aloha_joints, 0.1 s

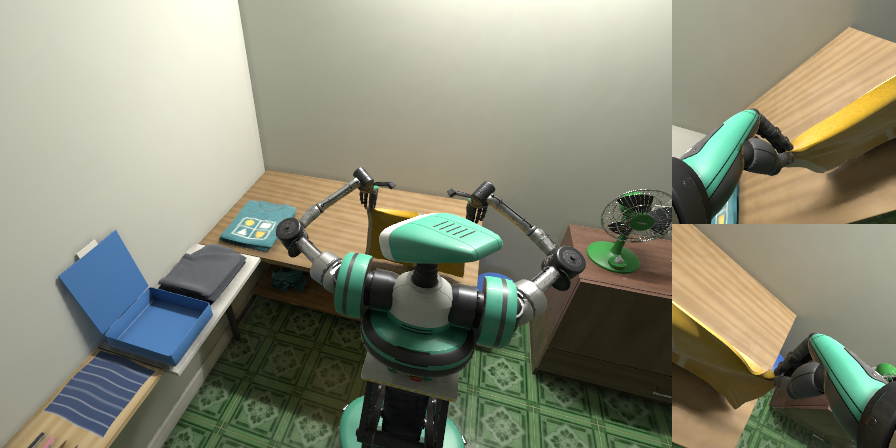R joints 100 44 -69 105 65 -92 56, 547 -130 292, -1 0 -100, 100 0 -1, 0, tips 15 38 125, 21 50 125, 3 49 125, -13 47 122, -27 49 110. L joints 100 63 -70 107 72 -84 43, 545 255 292, -1 0 -100, -100 -1 1, 0, tips 14 -37 125, 20 -52 126, 5 -52 125, -13 -47 122, -28 -49 109. Torso joints 233. Base. Camera -763 -4 1238, 75 24 -61, 28 -96 -3
[1.748, 1.091, -1.216, 1.860, 1.264, -1.472, 0.743, 0.00, 0.014, -0.037, 0.125, 0.020, -0.052, 0.126, 0.005, -0.052, 0.125, -0.013, -0.047, 0.122, -0.028, -0.049, 0.109, 1.739, 0.763, -1.209, 1.834, 1.136, -1.606, 0.986, 0.00, 0.015, 0.038, 0.125, 0.021, 0.050, 0.125, 0.003, 0.049, 0.125, -0.013, 0.047, 0.122, -0.027, 0.049, 0.110, 0.233, 0.000, 0.000, 0.000]

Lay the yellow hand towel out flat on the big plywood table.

[1.755, 1.094, -1.210, 1.853, 1.273, -1.482, 0.732, 0.00, 0.020, -0.074, 0.106, 0.019, -0.030, 0.116, 0.005, -0.043, 0.121, -0.013, -0.047, 0.122, -0.027, -0.049, 0.109, 1.746, 0.757, -1.204, 1.831, 1.142, -1.616, 0.985, 0.00, 0.020, 0.073, 0.107, 0.019, 0.029, 0.116, 0.005, 0.040, 0.120, -0.013, 0.048, 0.122, -0.027, 0.049, 0.110, 0.233, 0.000, 0.000, 0.000]
